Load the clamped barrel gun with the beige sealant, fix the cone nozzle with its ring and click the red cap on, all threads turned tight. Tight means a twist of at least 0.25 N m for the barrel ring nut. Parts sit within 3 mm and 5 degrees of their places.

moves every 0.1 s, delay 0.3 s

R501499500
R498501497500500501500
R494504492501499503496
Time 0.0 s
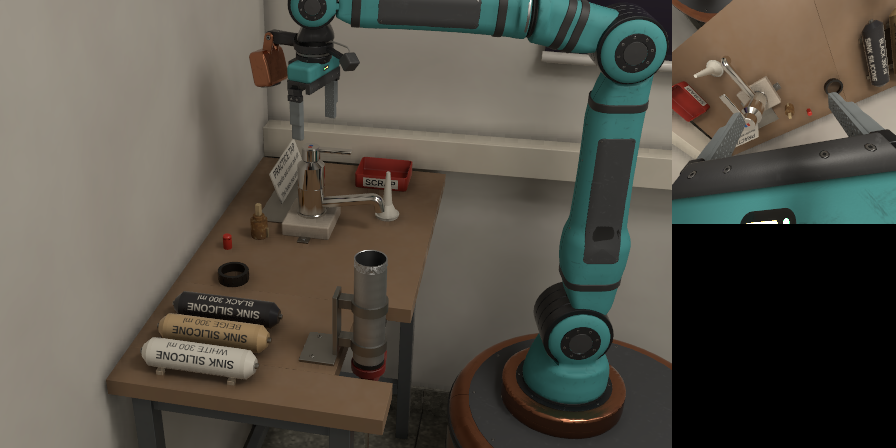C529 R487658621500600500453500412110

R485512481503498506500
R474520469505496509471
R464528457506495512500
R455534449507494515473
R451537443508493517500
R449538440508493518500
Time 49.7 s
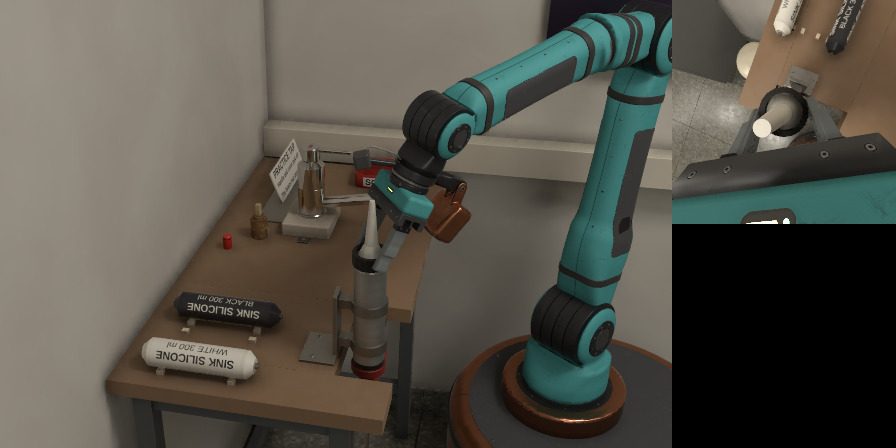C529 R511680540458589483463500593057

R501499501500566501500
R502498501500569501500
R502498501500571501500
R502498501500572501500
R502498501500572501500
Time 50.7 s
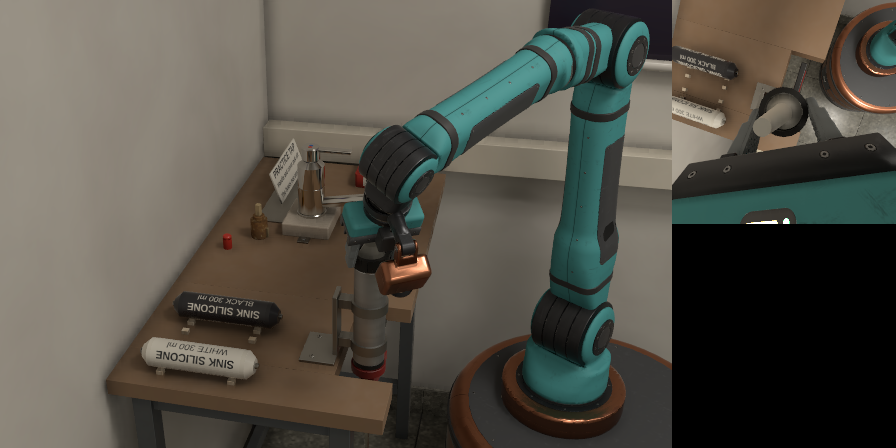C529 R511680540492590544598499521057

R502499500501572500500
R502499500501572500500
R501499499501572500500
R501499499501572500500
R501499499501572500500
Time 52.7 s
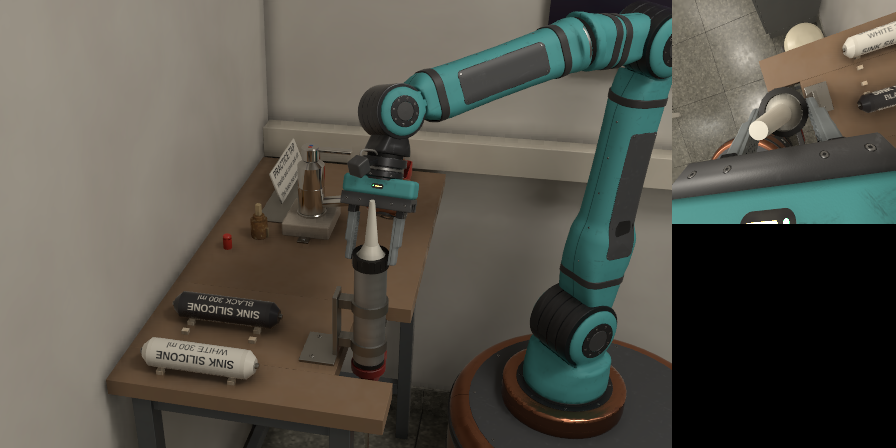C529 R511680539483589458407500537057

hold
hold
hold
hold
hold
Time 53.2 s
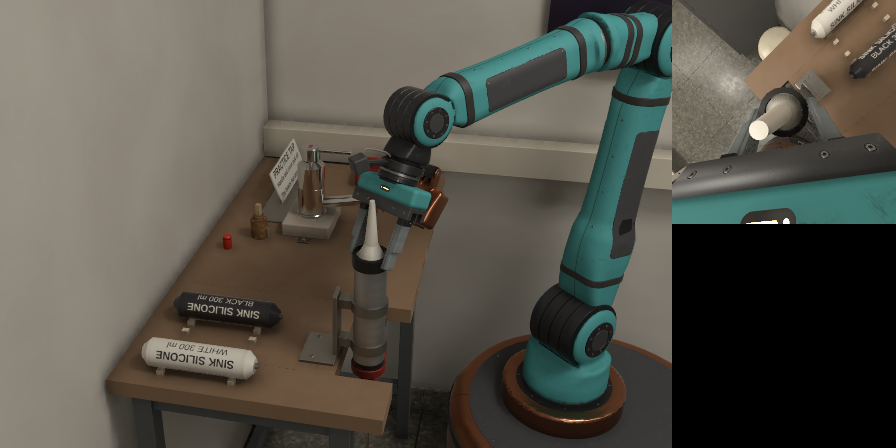C529 R511680539469589467427500568057

R501499501500490500515
R502499500500478500500
R502499500500463500500
R502498500500453500500
R502498500500446500500
R502499500499440500500
R502499500499435500500
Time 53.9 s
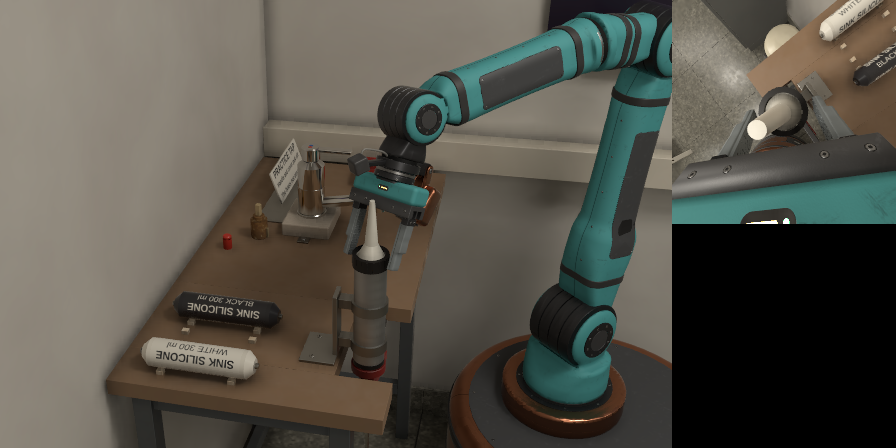C529 R511680539473589464420500560072

R502499500499429500500
R502498500499423500500
R502498501499419500500
R502499501499417499500
R503499501500417499500
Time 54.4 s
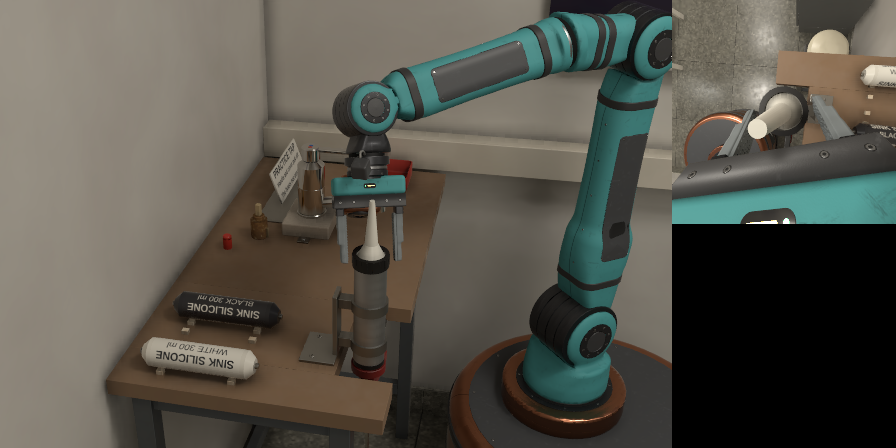C529 R511680539509589456402500481072

R502498502500417499500
R502498502500417499500
R501498502500417499500
R501498502500417499500
R501498501500417499500
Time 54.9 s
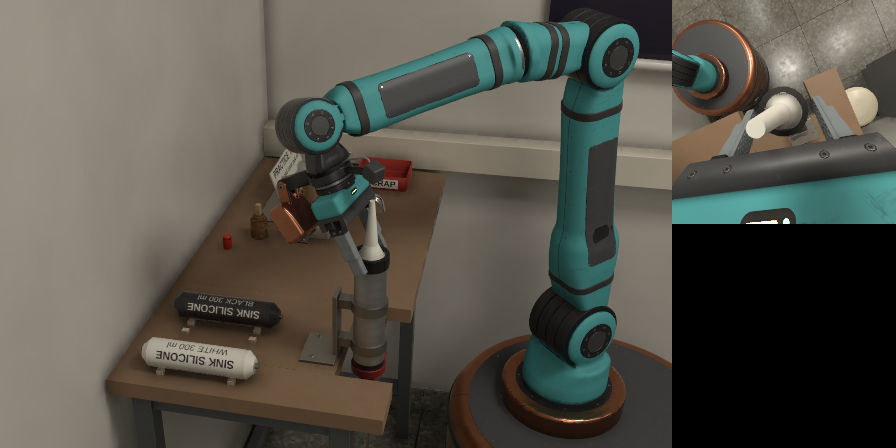C529 R512681539542589486469500405072

R501498501500417499500
R500498501501417499500
R500498501501416500500
R500498501501416500500
R500498501500416500500
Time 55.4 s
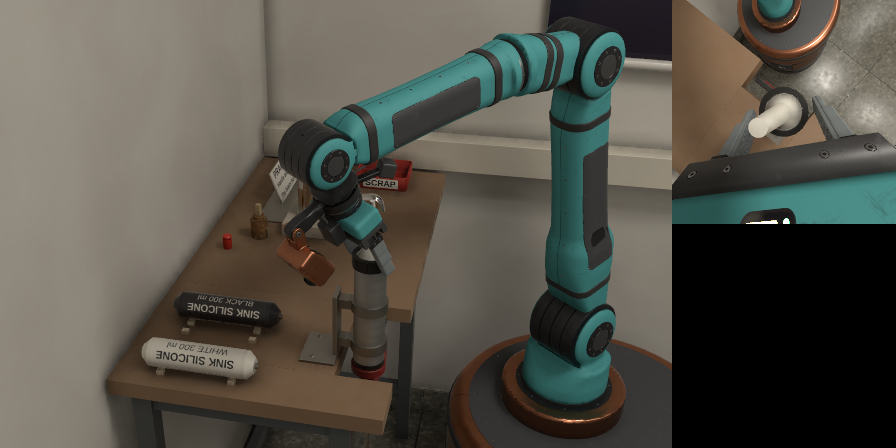C529 R512681540532589531570500429072

R499498500500417500500
R499498500500417500500
R500498499500417500500
R500498499500420500500
R501499499500424500500
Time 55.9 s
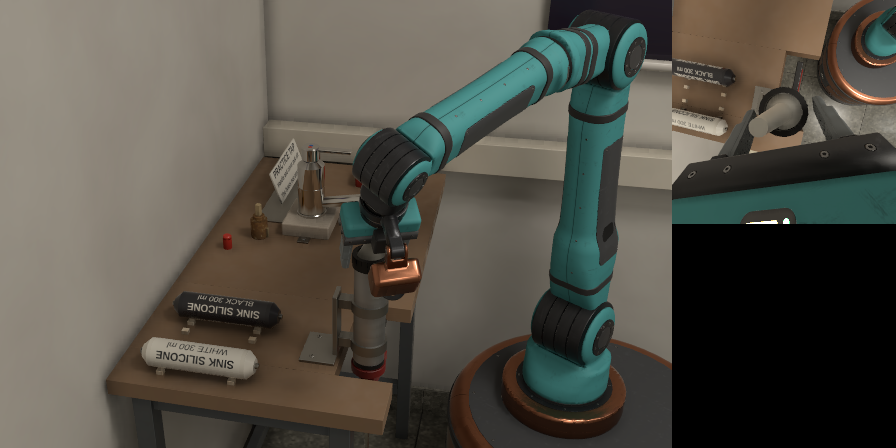C529 R511681540487589543595500530072

R501499499500433501492
R501499499500444501500
R501498499500463501500
R501498500500488501492
R501498500500514501500
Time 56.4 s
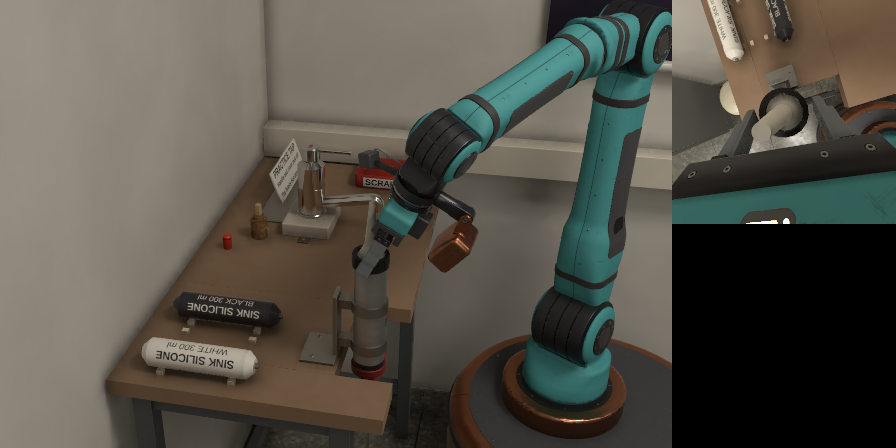C529 R511681540457590510523500597071

R502498501500537500492
R502498501500553500500
R502498501500564500492
R502498501500570501500
R502498501500572501500
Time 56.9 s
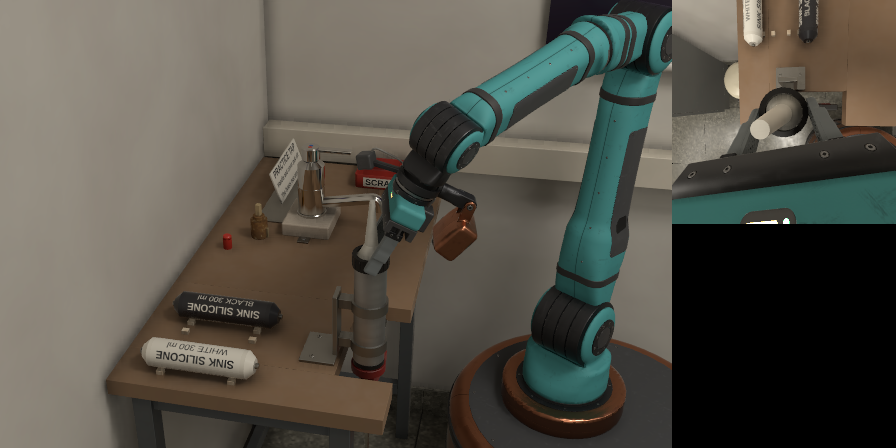C529 R511681540455589503507500600057

R502498501501573501500
R502498501501573501500
R502498500501573501500
R502498500501573500500
R502498500501574500500
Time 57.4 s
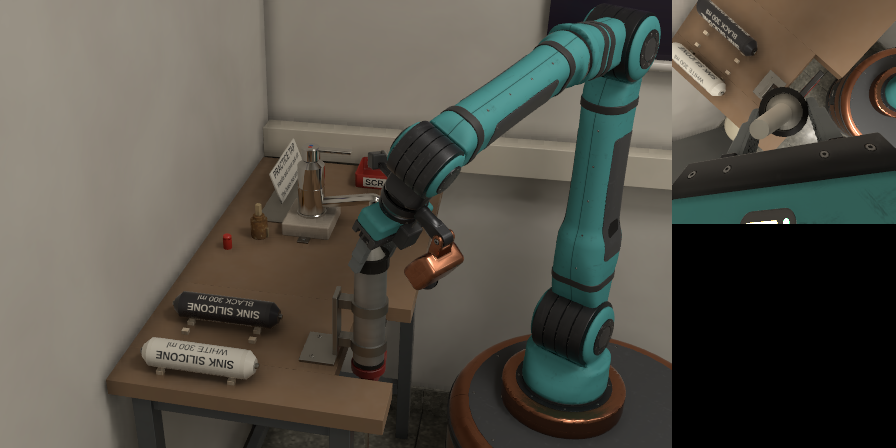C529 R511681540474590536581500559057

R502498500501574500500
R502498500501574500500
R502498500501573500500
R502498500501573500500
R502498499501573499500
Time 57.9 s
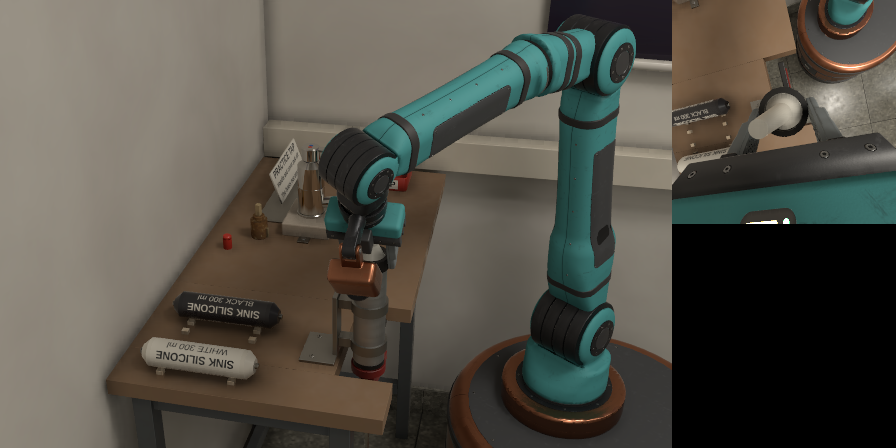C529 R511681540515590542594500467057

R501499499500573499500
R501499499500573499500
R501499499500573499500
R501499499500573500500
R501499499500573500500
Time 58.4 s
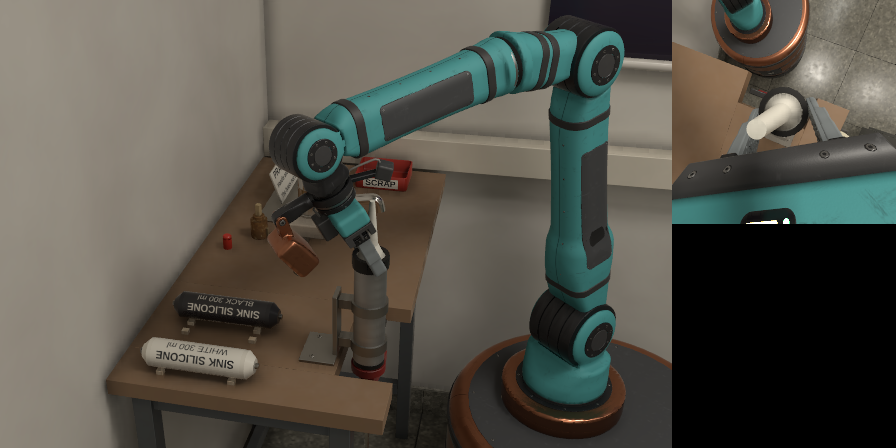C529 R512681540543589512527500404057

R500499499500571500500
R500498500499566500500
R500498500499557500500
R500498500499549500500
R501498500499543501500
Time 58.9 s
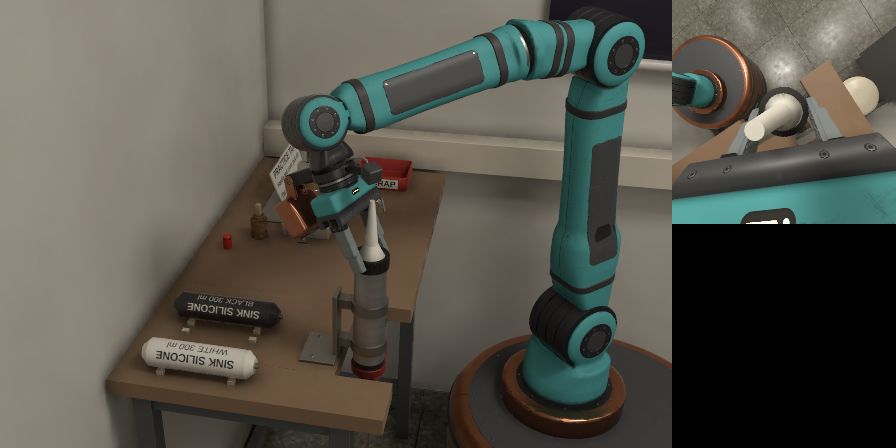C529 R512681539538589475445500417057

R501498500499540501500
R501498500499538501500
R501498500500539500500
R500498501500539500500
R500498502500537500500
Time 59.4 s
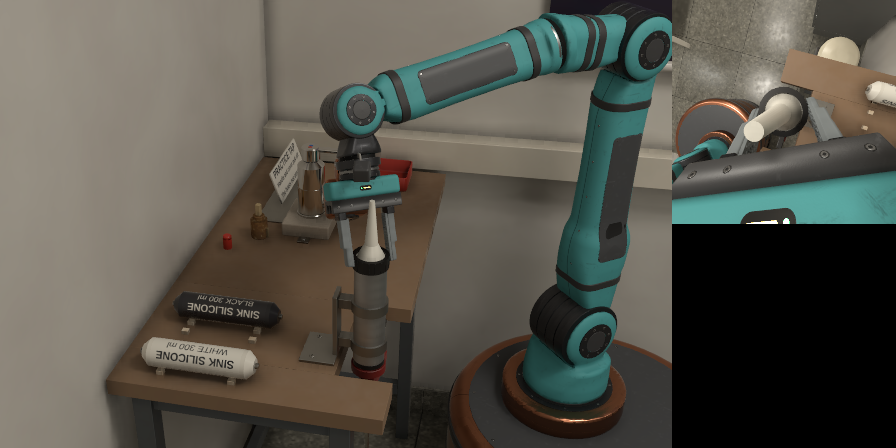C529 R511681539511589456403500476057

R501498500500531500500
R501498501500523500500
R501498501500516500500
hold
hold
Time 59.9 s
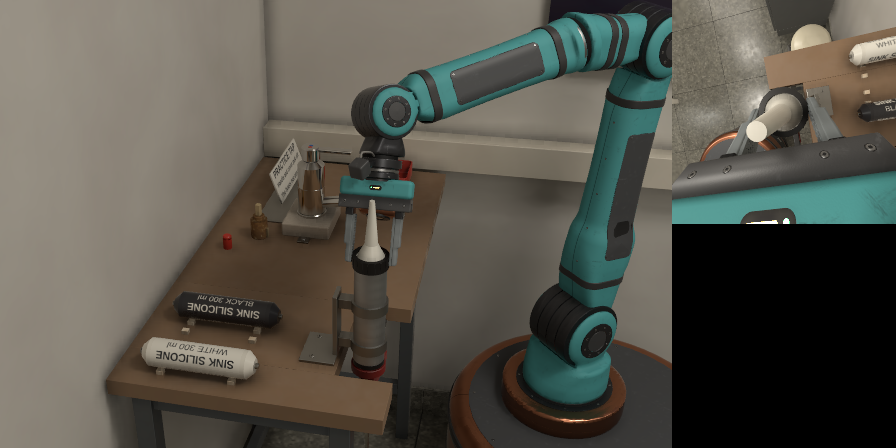C529 R511681539490589456402500522058

hold
hold
R501498500499506500490
R501498500499508500515
R501498500499508500500
hold
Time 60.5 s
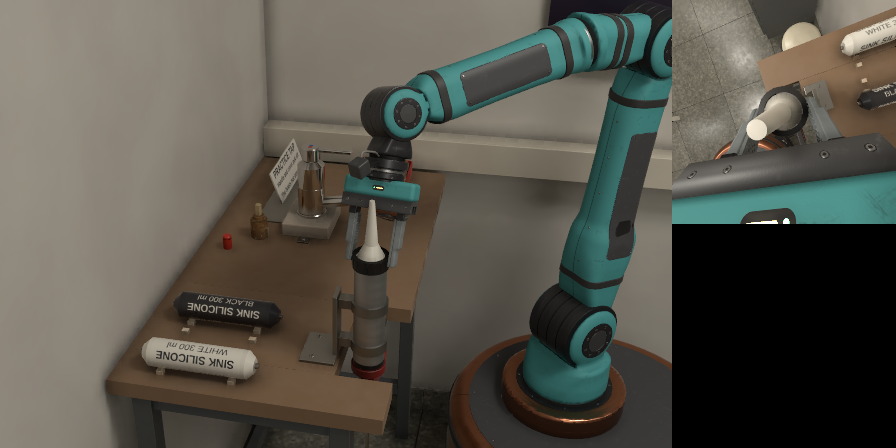C529 R511681539485589458405499532057

hold
R501498500
R501491500
R501482500
R501464501
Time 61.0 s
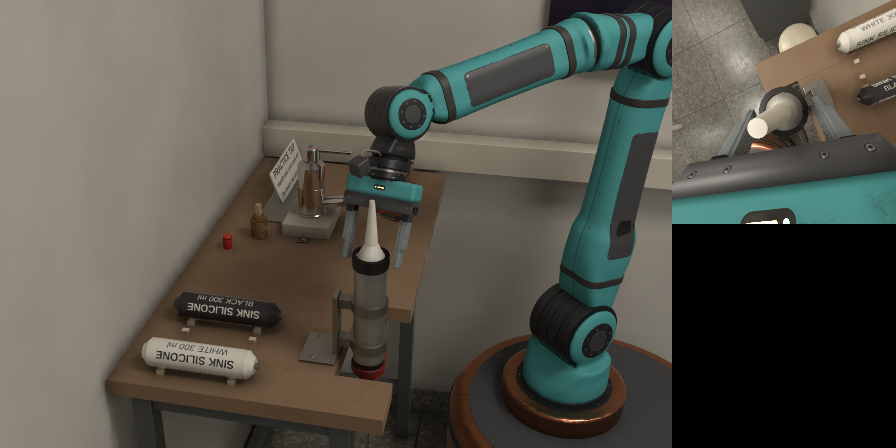C529 R511681539482589458408500539072

R501448501
R500436502500498500500
R498432505500494500496
R492442512500484500500
R487455521501473500477
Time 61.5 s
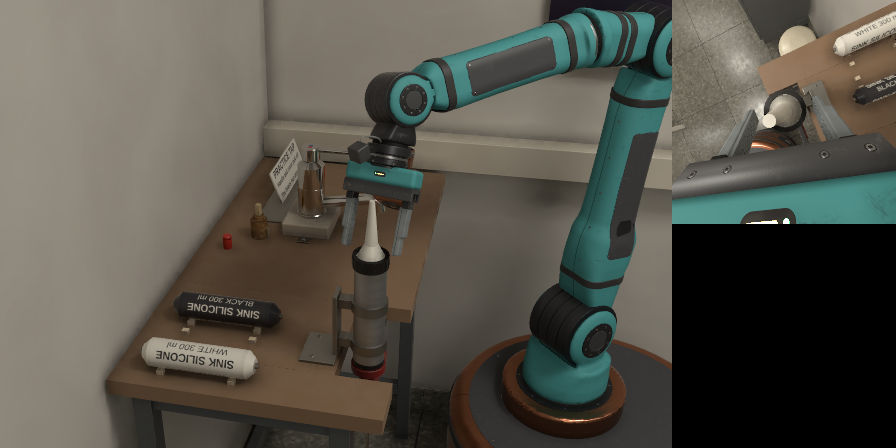C529 R511673539482589458408500539072

R481473530501461500500
R477486537501453500491
R474495542500447500500
R473501544500445500500
R474507545500444500500
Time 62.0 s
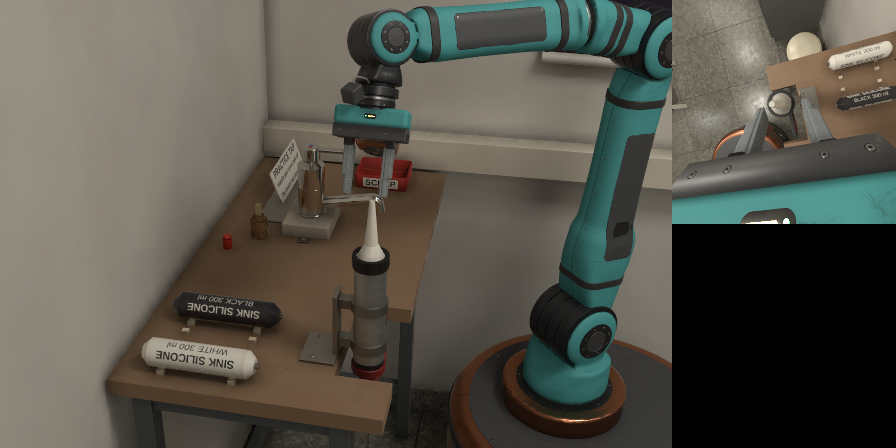C529 R508653544492589456402500518045

R475514545500444500500
R476521544500443500500
R476526544500443500500
R476529543501443500500
R475531544501444500500
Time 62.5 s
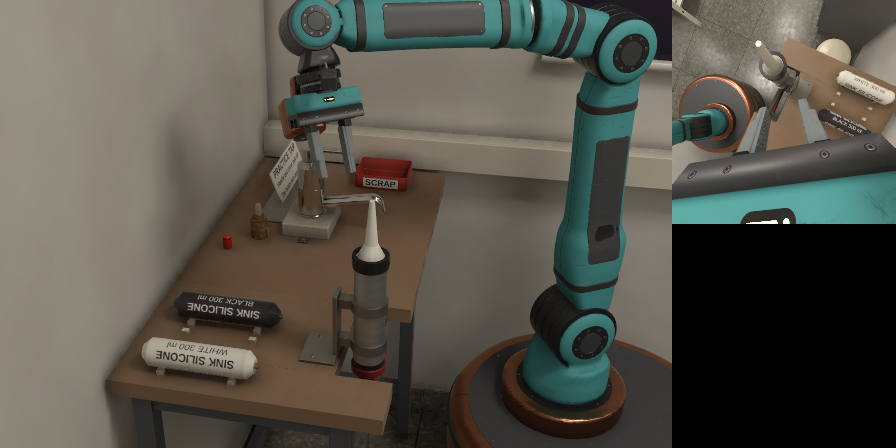C529 R497653560521590461413499450038

R475531544501444500500
R474532544501444500500
R473531543500443500500
R472531543500443501500
R471531543500443501500
